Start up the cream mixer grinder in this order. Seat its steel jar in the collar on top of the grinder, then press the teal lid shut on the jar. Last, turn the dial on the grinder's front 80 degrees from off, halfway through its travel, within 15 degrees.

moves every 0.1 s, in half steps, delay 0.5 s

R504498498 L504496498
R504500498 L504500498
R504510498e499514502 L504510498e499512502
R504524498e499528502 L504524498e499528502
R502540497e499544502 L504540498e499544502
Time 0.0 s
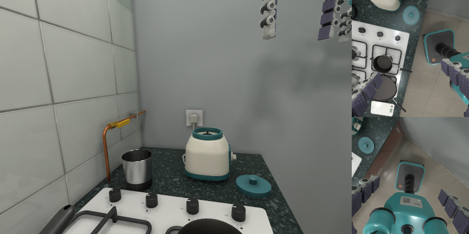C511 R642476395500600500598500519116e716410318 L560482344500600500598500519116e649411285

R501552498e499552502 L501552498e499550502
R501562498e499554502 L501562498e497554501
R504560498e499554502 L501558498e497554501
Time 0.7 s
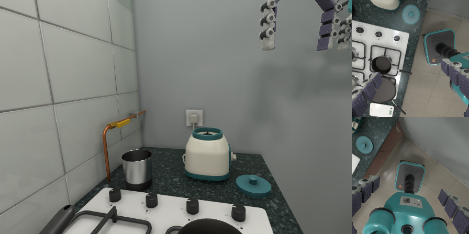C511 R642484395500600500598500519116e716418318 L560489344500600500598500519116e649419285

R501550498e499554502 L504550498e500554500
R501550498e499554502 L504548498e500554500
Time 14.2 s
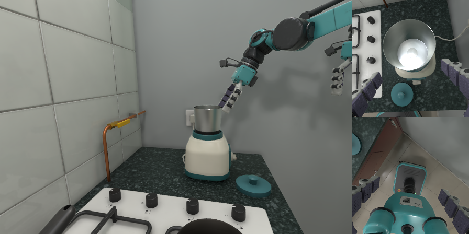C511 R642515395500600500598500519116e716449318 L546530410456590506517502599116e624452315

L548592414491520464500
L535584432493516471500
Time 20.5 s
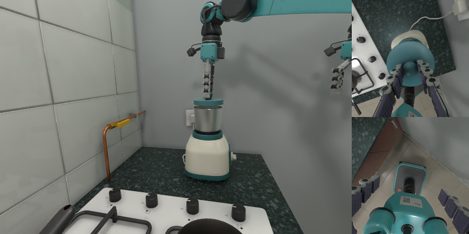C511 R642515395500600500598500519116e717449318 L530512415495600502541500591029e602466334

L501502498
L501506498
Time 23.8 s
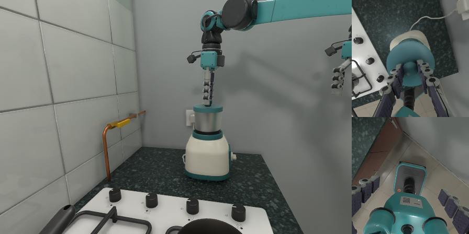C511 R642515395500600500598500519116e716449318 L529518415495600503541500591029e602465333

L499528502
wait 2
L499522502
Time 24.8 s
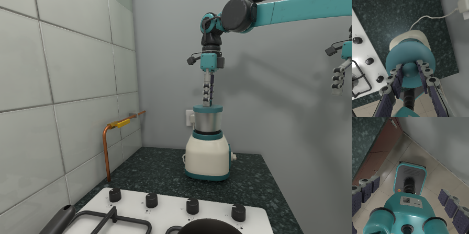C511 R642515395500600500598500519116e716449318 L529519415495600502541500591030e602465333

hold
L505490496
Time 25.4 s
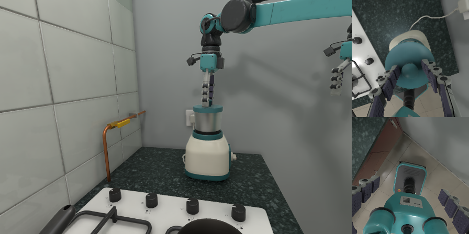C511 R641515395500600500598500519116e716449318 L529519415495600502541500591055e603465333

L593488440539490496500
L598508432545488495500
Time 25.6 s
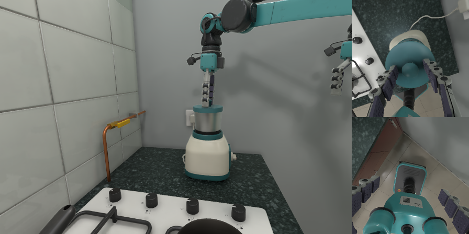C511 R642515395500600500598500519116e717449318 L530519415495600502541500591055e603465333

L586542443545486495500
L568572455546486493500
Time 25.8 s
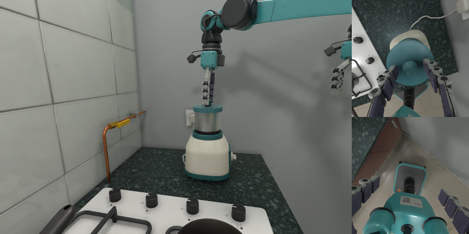C511 R641515395500600500598500519116e717449318 L530515415495600503540499591055e604463331

L556596466546486493500
L549606471546488493500
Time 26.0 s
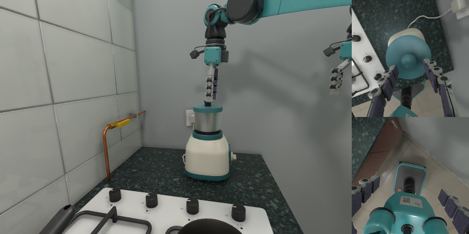C511 R641515395500600500598500519116e717449318 L536513411496599512538490592055e612456320

L545610473545488495500
L544612475545486495500
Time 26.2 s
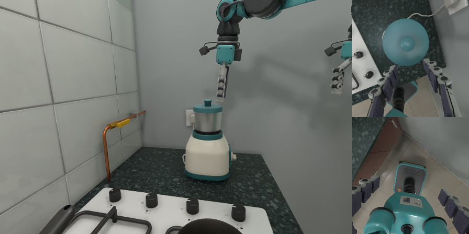C511 R642515395500600500598500519116e717449318 L544514406497597525535478591055e622451309

L544614475545486495500
L542616475545486495500
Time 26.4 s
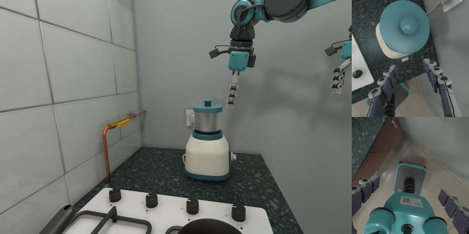C511 R642515395500600500598500519116e716449318 L550521403497593538530465589055e628449302

L536614479543488494500
L531608487541488494500
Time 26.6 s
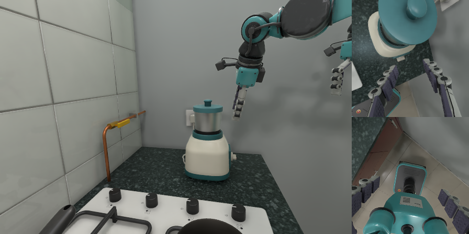C511 R641515395500600500598500519116e716449318 L553531400497587550526452584055e632449298

L515584503527492497500
L503556517514496497500
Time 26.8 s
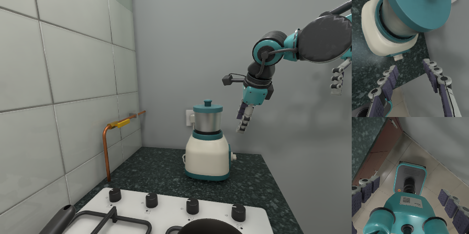C511 R642515395500600500598500519116e716449318 L557541399496579561522441578055e632449297

L499528516
L499510509
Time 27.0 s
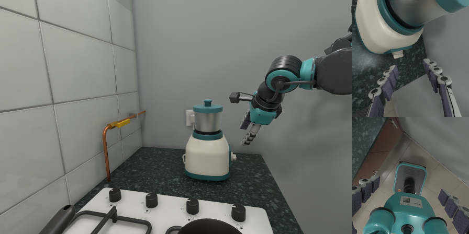C511 R642515395500600500598500519116e716449318 L560551397494570571519431570055e628449301

hold
hold
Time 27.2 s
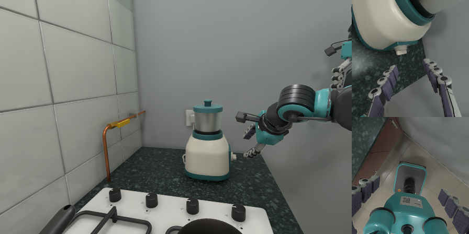C511 R642515395500600500598500519116e716449318 L562560396493561579515422561055e618451307

hold
hold
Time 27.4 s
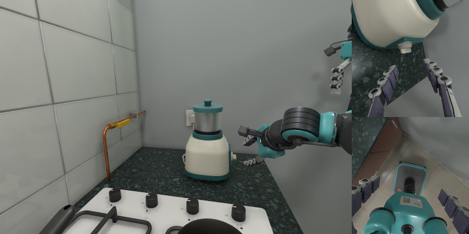C511 R641515395500600500598500519116e716449318 L562565398492558581514420558055e613453311

hold
L493504510
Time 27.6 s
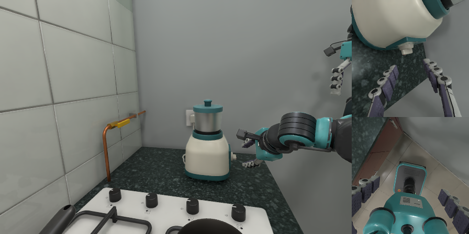C511 R642515395500600500598500519116e716449318 L561566399492558581514420558055e613453312

L482510522
L473518532500502500500
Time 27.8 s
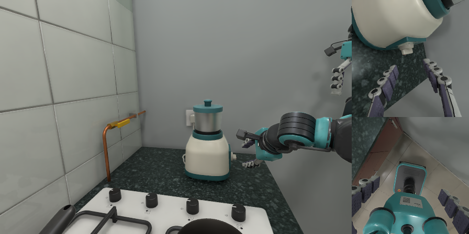C511 R642515395500600500598500519116e716449318 L561566399492558581514420559055e613453312

L470520536
L476516532500502500500
L480512525
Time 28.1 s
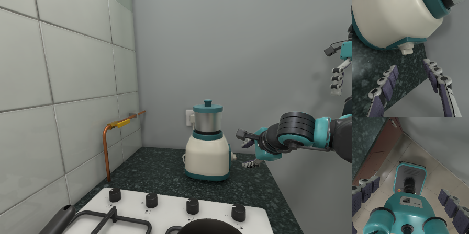C511 R642515395500600500598500519116e716449318 L561566399492558581514420559055e612454312

L490506515
L495502507
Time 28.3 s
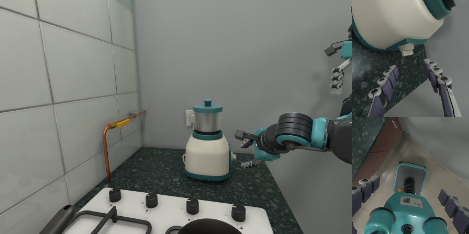C511 R642515395500600500598500519116e716449318 L560567401492558581514420559055e609455315

hold
L501496498500500500460
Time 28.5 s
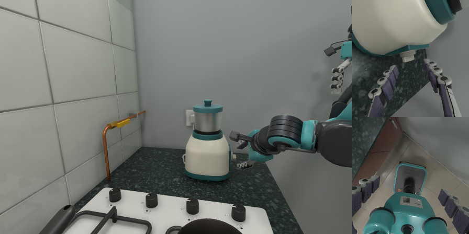C511 R641515395500600500598500519116e716449318 L557569404493558581514420559055e606457317

L501496498500500500460
L501496498500500500460
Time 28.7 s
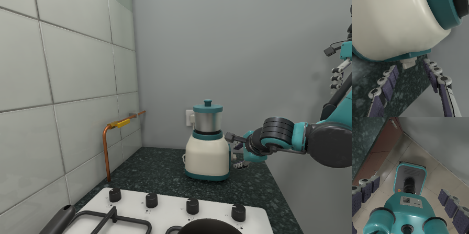C511 R642515395500600500598500519116e716449318 L555570406494558581514420559055e605458319

L501496498500500500460
L503496499502500501466
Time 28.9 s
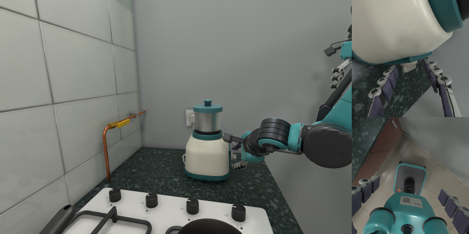C511 R642515395500600500598500519116e716449318 L555571407494558581514420559055e604458319

hold
hold
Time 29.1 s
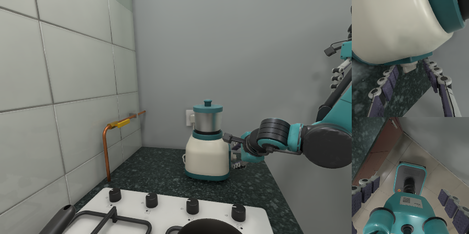C511 R642515395500600500598500519116e716449318 L554571407494558581514420559055e604458319

hold
hold
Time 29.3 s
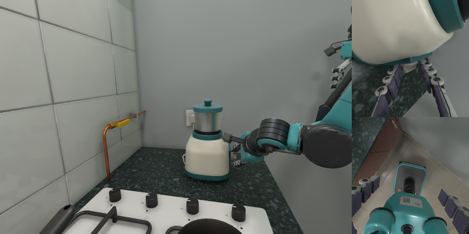C511 R642515395500600500598500519116e716449318 L554571407494558581514420559033e604458319

hold
L503494499491500503500
L503494499479500505500
L502494501467500509500
L503494502462502510500
L503494502458502512500
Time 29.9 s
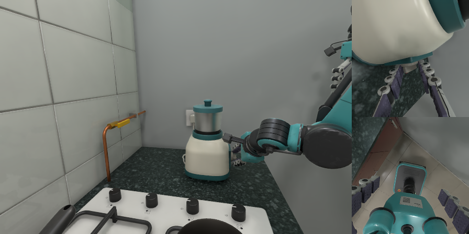C511 R642515395500600500598500519116e716449318 L554571407493558581514420558033e604458319

L503494502456502511500
L503494502456502511500
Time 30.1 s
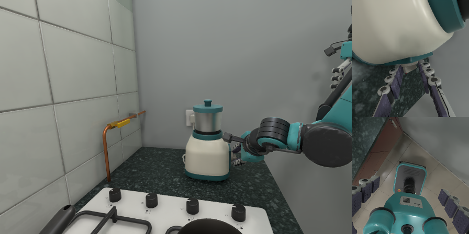C511 R642515395500600500598500519116e716449318 L554571407493562578515423562033e606457318

L503494502458502512500
L503494502458502512500
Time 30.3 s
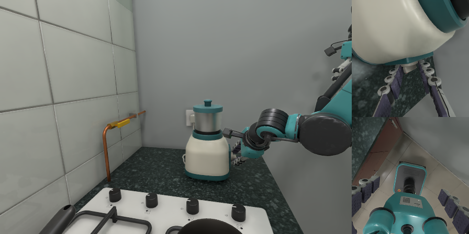C511 R642515395500600500598500519116e716449318 L555571407491570571517431571033e610455317

L503494502458502512500
L503496502458502512500
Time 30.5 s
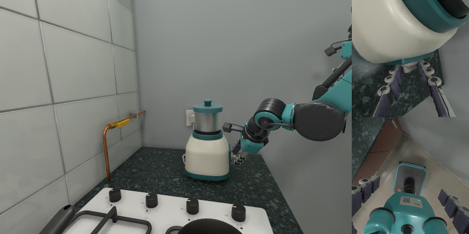C511 R642515395500600500598500519116e716449318 L555570407489579561519442579033e614454316

L503496502458502512500
L503496502456502511500
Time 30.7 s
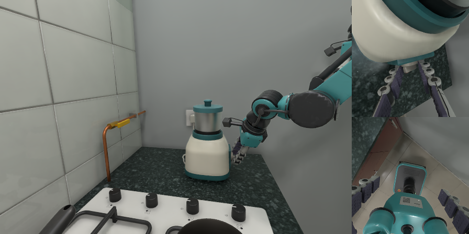C511 R642515395500600500598500519116e716449318 L555570408486586550521454586033e616454317

L503496502456502511500
L503496502456502511500
